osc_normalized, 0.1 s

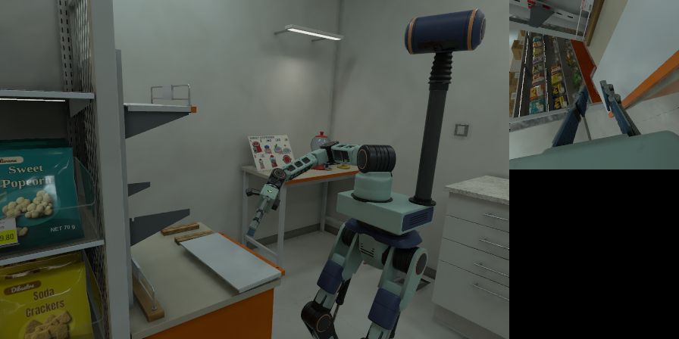R 440 -187 147, 75 47 -47, -16 -55 -82, 31. Base. Camera 1068 693 585, -57 -80 -20, -82 57 3

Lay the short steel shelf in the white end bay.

[-0.083, -0.088, -0.074, 0.100, -0.010, -0.028, 0.55, 0.000, 0.000, 0.000]
